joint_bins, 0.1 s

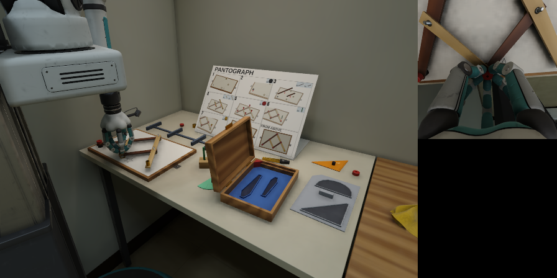R joints -64 56 131 -1 -7 -165, 194 279 838, 0 0 -100, -64 -77 0, 18, tips 0 -17 146, 17 -6 146, 10 14 146, -10 13 147, -16 -5 146. Torso joints 863. Base. Camera 35 -615 1266, 48 76 -43, 84 -54 -2

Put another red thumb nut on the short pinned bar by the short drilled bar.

128 129 128 128 128 128 4 128 128 128 128 128 128 128 128 128 129 126 128 128 128 128 128 128 128 128
